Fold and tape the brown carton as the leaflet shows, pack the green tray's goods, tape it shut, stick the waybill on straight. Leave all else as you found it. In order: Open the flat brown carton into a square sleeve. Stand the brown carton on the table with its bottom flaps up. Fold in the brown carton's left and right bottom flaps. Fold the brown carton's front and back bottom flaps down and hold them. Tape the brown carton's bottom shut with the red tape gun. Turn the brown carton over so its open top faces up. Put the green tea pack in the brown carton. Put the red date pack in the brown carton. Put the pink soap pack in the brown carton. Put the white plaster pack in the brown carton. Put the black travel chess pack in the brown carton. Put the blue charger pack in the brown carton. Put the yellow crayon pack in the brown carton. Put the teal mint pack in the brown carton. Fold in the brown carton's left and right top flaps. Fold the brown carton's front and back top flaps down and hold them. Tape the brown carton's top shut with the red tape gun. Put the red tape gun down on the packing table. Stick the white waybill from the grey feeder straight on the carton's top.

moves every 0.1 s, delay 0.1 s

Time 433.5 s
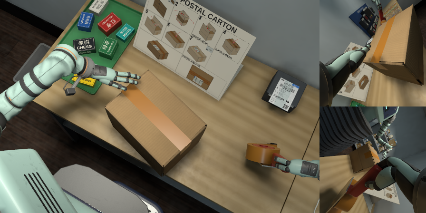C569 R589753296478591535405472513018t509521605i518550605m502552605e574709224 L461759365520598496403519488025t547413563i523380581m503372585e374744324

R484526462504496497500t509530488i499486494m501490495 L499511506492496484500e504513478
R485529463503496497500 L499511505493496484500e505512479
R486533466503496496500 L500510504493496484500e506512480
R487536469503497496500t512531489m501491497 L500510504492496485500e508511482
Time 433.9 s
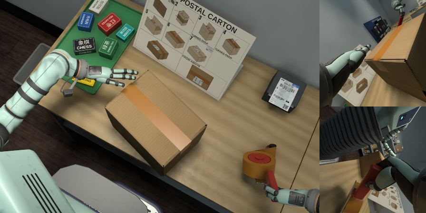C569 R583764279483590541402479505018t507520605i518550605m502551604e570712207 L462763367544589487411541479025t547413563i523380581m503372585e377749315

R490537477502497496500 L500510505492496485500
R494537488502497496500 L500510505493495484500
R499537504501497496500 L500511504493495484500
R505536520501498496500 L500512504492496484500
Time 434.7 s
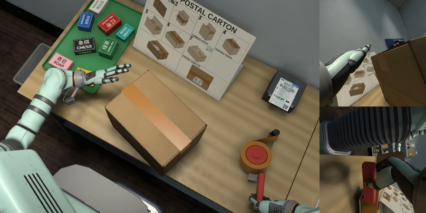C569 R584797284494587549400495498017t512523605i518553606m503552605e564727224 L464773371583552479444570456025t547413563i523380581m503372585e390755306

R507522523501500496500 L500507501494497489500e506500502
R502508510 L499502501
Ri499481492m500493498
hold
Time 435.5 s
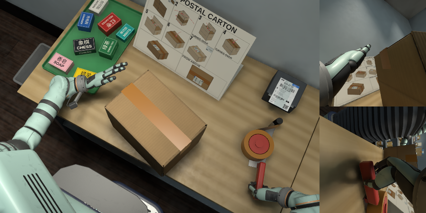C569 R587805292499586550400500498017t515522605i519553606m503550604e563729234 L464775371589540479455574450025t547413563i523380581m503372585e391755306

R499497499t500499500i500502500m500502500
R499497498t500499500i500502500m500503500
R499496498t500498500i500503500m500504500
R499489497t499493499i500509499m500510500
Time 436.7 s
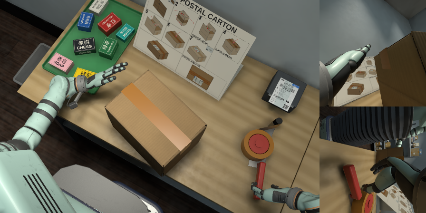C569 R587787289499587550400500498045t513510604i517569605m503568605e567723220 L464775371589540479455574450025t547413563i523380581m503372585e391755306

R491497502502496498500t500505500i500495500m500495500
R478494505506490496500
R470493508509487495500t500505500i500495500m500495500
R468492509510486495500t500504500i500495500m500495500
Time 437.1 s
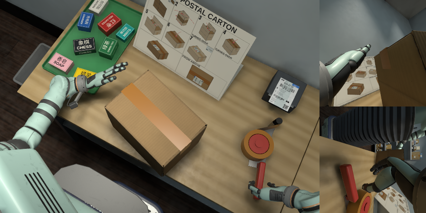C569 R581786291497584555401504489037t513514605i517565605m503563605e566723216 L464775371589540479455574450025t547413563i523380581m503372585e391755306

R467493509510486495500t500504500i500495500m500495500
R468493510509486495500t500504500i500495500m500495500
R469493510509486495500t500504500i500495500m500495500
R469493509510486495500t500504500i500495500m500495500
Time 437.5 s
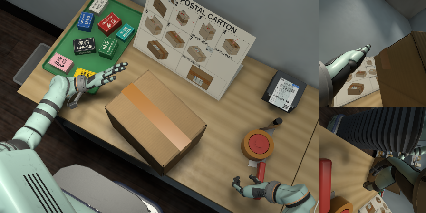C569 R567783296491575565406515469027t513518605i517559605m503558605e564724213 L464775371589540479455574450025t547413563i523380581m503372585e391755306

R468493509510486495500t500504500i500495500m500495500
R468492509509486495500t500505500i500495500m500495500e496506500
R469493509509486495500t500505500i500495500m500495500
R469493510510486496500t500505500i500494500m500495500
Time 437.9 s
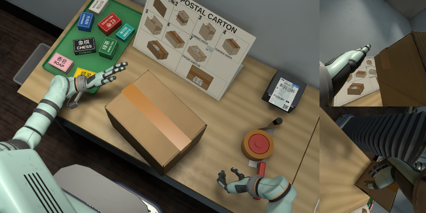C569 R553780300481566573416528453016t513523605i517553605m503552605e563727213 L464775371589540479455574450025t547413563i523380581m503372585e391755306

R469493510510486496500t499505500i500494500m500495500
R469493509509486495500t499505500i500494500m500495500
R469492510509486494500t500505500i500494500m500495500
R469493510509486495500t500505500i500494500m500495500
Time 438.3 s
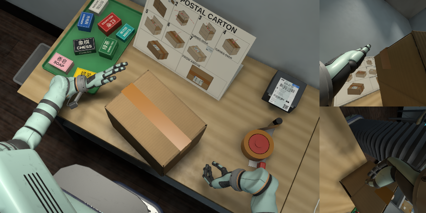C569 R539778305470557576430541441004t512529605i517546606m503546605e562728216 L464775372589540479455574450025t547413563i523380581m503372585e391755306

R477494506507490497500t500505500
R490496502t500505500
R498498500501499500500t500505498i500497499m500498499
R500499499t501505498
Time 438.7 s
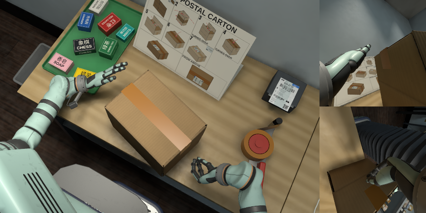C569 R531776307463552577439549437000t512533605i517541605m503542605e562729218 L464775372589540479455574450025t547413563i523380581m503372585e391755306

hold
Rt501505499
Lt504502501i500502502m500500501
Lt517518511i498509510m500506507
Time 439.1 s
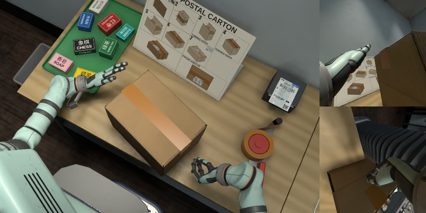C569 R531776307463552577439549437000t512534605i518541605m503541605e562729218 L464775372589540479455574450025t547413563i523380582m503371585e391755306

Lt517543527i497516515m500519515
Lt497566538i496523518m500527517
Lt460578533i497523514m500528513
Lt451562517i498517508m500522506
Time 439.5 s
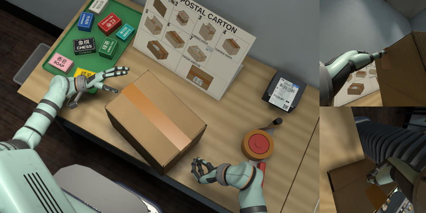C569 R531776307463552577439549437000t512534605i518541605m503541605e562729218 L464775371589540479455574450061t553473600i519402600m503397603e391755306

Rt500504498i500498499 Li499509504
Lt482517497
Lt493507498
Lt496503499
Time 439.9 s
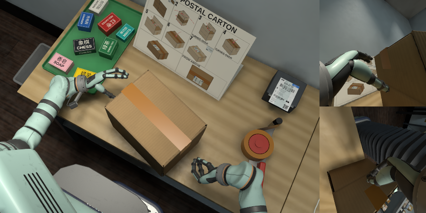C569 R531776307463552577439549437000t512533604i518540605m503541605e562729218 L464775372589540479455574450081t515510604i518411604m503410605e391755306

Lt498501500
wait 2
R493499504 L503498495
R487498509 L507498491
R486498511i500501500 L509499490
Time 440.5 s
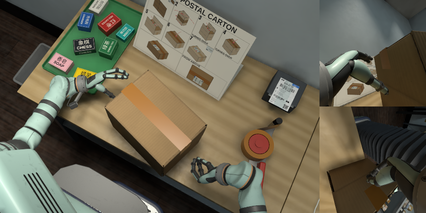C569 R529776308463552577439549437000t512533604i518540605m503541605e561730220 L465775370589540479455574450081t513511603i518411604m503410605e392756305

R486498511500501499500 L509499489500501500500
R485499510e493509510 L509498489
R486498509500501500500t501504499 L508498490500501499500
R491498505 L504498493
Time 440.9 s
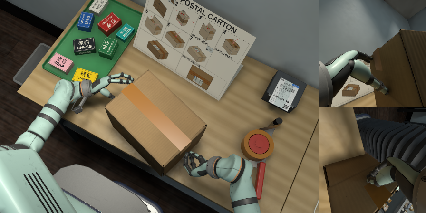C569 R523776313464553577439549438000t512533604i518540605m503540604e559733224 L470775366589540478455574450081t512511603i517411604m503410605e393757302

L503499495501501500500
Lt504500500
R497498503t500505498 Lt505500500
R497497503 L503498497500501501500t506501500i504502501
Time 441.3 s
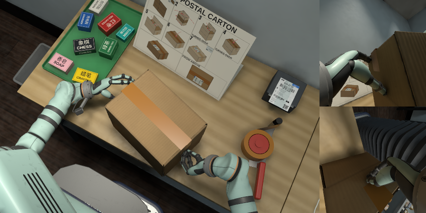C569 R523776313464552577438549438000t512532605i518540605m504537601e559733224 L470775366589540478455574450081t509510603i514409603m503410605e393757302

R497491503i501501500 L503492497495500505500t507501500i506502501e488500501
R498484503500499500500 L503484497490500510500t507501500i505503501
R498482503 L503481497487499512500t508501500i505503501
R498482503i500501500 L504481497487499512500i506503501
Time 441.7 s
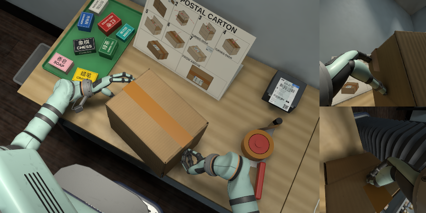C569 R523772314464553577438549438000t512532604i518540605m504536601e561732224 L470771366585546475449563442081t511511603i515410603m503410605e385756303

R498484503 L504482497487499512500t508500500
R498486504501499500500 L504485497487499512500t509499500i506502501
R498490504 L505489497488500512500i506502501
R498493503500499500500 L505492497488500512500t509498500
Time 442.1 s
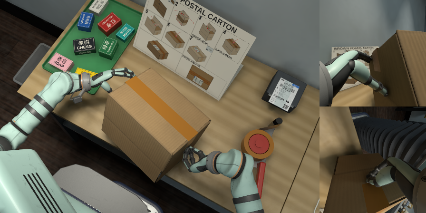C569 R524766314463552577439549438000t513532604i518540605m504535600e562730225 L470765366577555466441540430081t511512602i517411604m503410605e375750311

R498495503t501514495i499495497m500502503 L505495497487500512500t507498500
R498498503500499500500t502524490i498488494m500500502 L505498497487500512500t509498500i505503500
R498500504t503527487i498486492m500499501 L504500497487500513500t510498501i505504501
R498502504t503527487i498486492 L504502497487500513500t508498501i504506502
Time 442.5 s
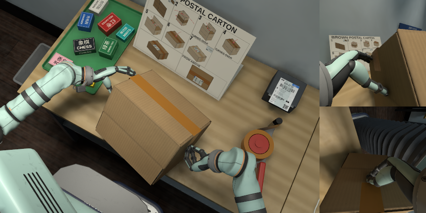C569 R524765315463552577439548437000t513535604i518540605m504534600e563729225 L471764366566560455436514424081t512512601i518411603m503410605e371744322

R498504503500498500500 L505504497487500512500t504497501i504509503
R497506503i498483491 L505506497487500512500t501496501i503509503
R497508503 L504508497487500513500t503495501i503510502
R498510503 L504510497487500513500t501495501i503512503
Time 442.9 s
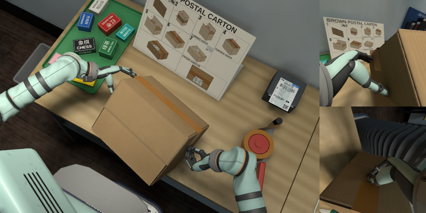C569 R525768315462552576440548436000t513539603i518542605m504533599e562730226 L471767366555561444437487424081t510512602i518411604m503410605e373738331

R498513503 L504513497487500513500t505495501i503513503
R498516503501499499500 L504515497487500513500t506495502i502514503
R499519503 L504519497487501513500i502515503
R498522503500499500500 L504523497487501512500
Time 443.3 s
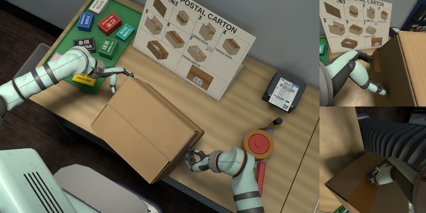C569 R525775316461552576440549436000t512540602i518542605m504533599e561732226 L471773367545558432443460428081t510511601i518413604m503410605e379735338

R498525503 L504525497487501512500
R498526503 L504525497487501512500t502494502
R500522501 L501521499489501509500t505495502
R501515499500499499500 L497515502493501506500t504495501
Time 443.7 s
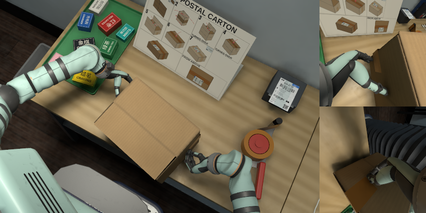C569 R526786316461552576440548436000t512540602i518542605m504533599e558735228 L472785367535551421452437438081t511509603i517415605m503410605e389733342

R501507498 L493507504500502499500t502499501
R502500497i498482491 L491500505507502492500t500503500
R502497497 L493497503511501489500t499504499i499493499
L496497500513501488500t499503499i498487498
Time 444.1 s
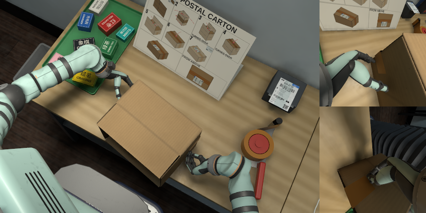C569 R527789315460552575441549435000t512540602i518542605m504533600e558735228 L469788369536552422448442437077t514508604i520426607m503410605e386735339

L497498499513500487500t498502499i498487497
R500499499 L498498499513500487500t499501500i498492498
L498498499513500487500i499496499
Rt503514494i498486494m500503503 L498498499513500488500
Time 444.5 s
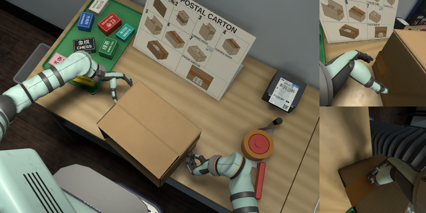C569 R527789315460553575442549435000t512540602i518542605m504533600e558735228 L468787369546559434439466428081t513510603i518412604m503410605e380740332

Rt501505497i499492497m499505504 L497499499513500488500
Rt500497500i500498499m499508505 L498499498512500487500
Rt499496500i499499500 L498499498512500487500
Rt499499499i500498499 L498499498513500487500
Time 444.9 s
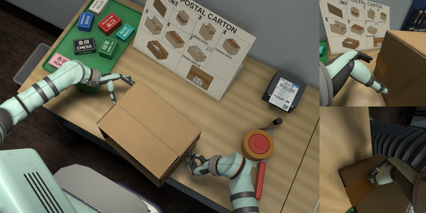C569 R527789315460553575442549435000t513537603i519543606m504535602e558735228 L468787369557562446435493424081t513510603i518411604m503410605e378746323

L499499497513500488500
L500499497513500488500
L499499497513500487500
L499500497513500487500
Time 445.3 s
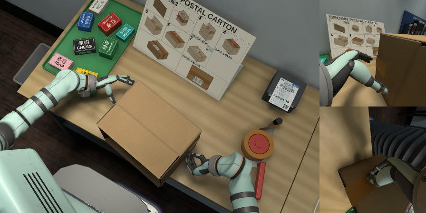C569 R527789315460553575442549435000t513537602i519543606m504536602e558735228 L468787369568560458436520426081t513510603i518411604m503410605e381751313

L500500497513500488500
L500500497513500488500
R498498500 L500499497513499488500
R497498501e496504501 L501499496512499489500
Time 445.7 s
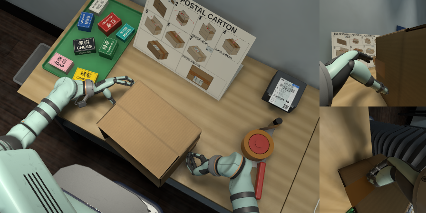C569 R527789315460553575441549435000t513537602i519543606m504537603e558735228 L469787369579553470443546432081t513510603i518411604m503410605e388755306

R496499503m499504502e495505503 L506500492507500493500
R495499504e497503504 L510499489503501497500
R496498503e499501503 L507499492
R496498502e500500502
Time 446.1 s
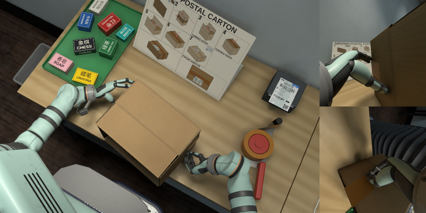C569 R526789316461553575441549435000t513537602i519543606m504536601e557736229 L471787366584549475448557437081t512510603i515409603m503410605e392756303

Rt499500500 Li503503501
Lt502501500
R497497502 L503498496499501501500t503501500i504504502
R497492503 L503494497495500505500
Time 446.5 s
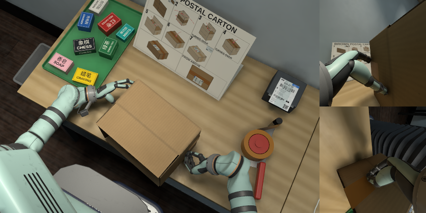C569 R526789316461553575441549435000t513536602i519543606m504535600e557736229 L471787366584549475448557436081t511510603i514409603m503410605e391756303

R498487503 L503488497490500510500
R498485503 L503485497487500512500t504500500i505504502e473492514
R498486503500499500500 L504485497486499512500i505504502
R498487503 L504486498486499512500t505500500i506504502
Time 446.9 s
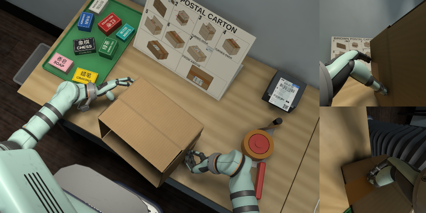C569 R527784316461553575441549435000t513536602i519543606m504535600e559734229 L472783366577555468443538427081t510511603i515410604m503410605e381753308

R498489504501499500500m498507505 L504488498487500512500t506499500i506504502
R499492504t500499500 L504491497487500512500t507499501i506504502
R498494503 L504494497486500512500t507499501i506505502
R498496503500499500500 L504496497486500512500t508498501
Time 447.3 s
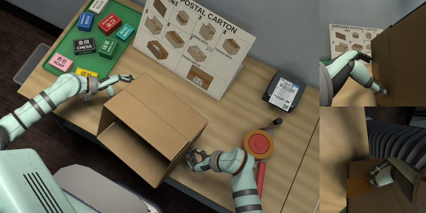C569 R527781317460552575442549435000t513536602i519543605m504535600e560733229 L472779366568560458440512421081t510512603i517410604m503410605e374747319

R498498503 L505498497487500513500
R498500504500499500500 L505500497487500513500t508497500
R498502504 L504502497486500512500t508496501
R497503503 L504503497486500512500t508495501
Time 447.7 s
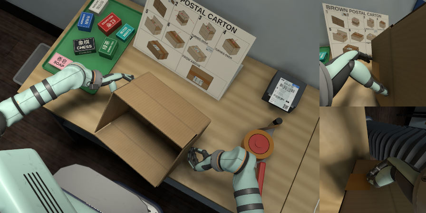C569 R528781317459552575442549434000t513535602i519543605m504534600e560733230 L472779367557562446441485421081t511512602i519410604m503410605e375741329

R497503503i499498500 L505504497486500512500t509495501
R497505504501499500500 L504506497486500513500t509493502i503505502
R497507504 L504507497486500513500t509493502i502506502
R497509503500499500500i499497499 L505509497487500512500
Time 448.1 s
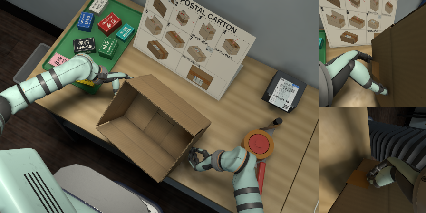C569 R529784318458552575443549434000t513535602i519543606m504533599e559733230 L472782367546558433446458427081t512511602i519410604m503410605e381736337

R497512503 L505512497487499512500t509495501
R497515504500499499500 L504515497486499513500i501507502
R497517504 L504518497486499513500t508496500
R497518504500499500500m497509506 L504520497487499513500t506495500
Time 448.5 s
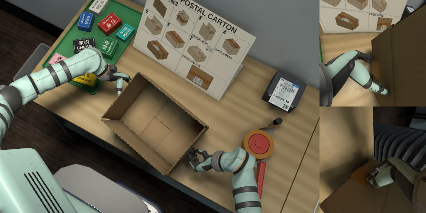C569 R529790318458552574444549433000t513535602i518542606m504533599e558735232 L473788367537549421456434439081t513512602i519410604m503410605e392733342

R498519503 L504520498488499512500t504495501
R501515500i500498499 L501516500490499509500
R504509496t500500499 L496510503494500506500
R510502490 L488502508499501501500t503496500i501507502
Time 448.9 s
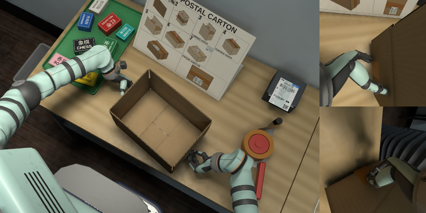C569 R530798318457552574444548433000t513535602i518542605m503537602e556737234 L473796367531539413467419451081t514509602i519412604m503410605e404732344

R514495486 L483497512502501498500t498500501
R510494490t501501500 L487496509502500498500t496503500i499497499
Rm501500500 L495497503501500499500i498494498
Rt501502500i500498500 Lt500503500
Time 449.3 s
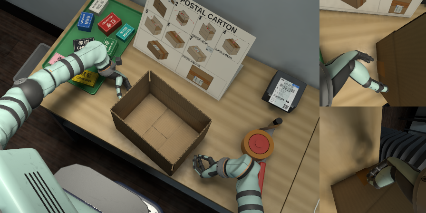C569 R535797314457552574444549433000t513534602i518541605m501542605e558735231 L468796371531540414465420451081t513509603i519415605m503410605e403731345

Rt501495501i500501501 Lt501502500
Rt501496501m501500500 Lt500501500i500499500
hold
hold
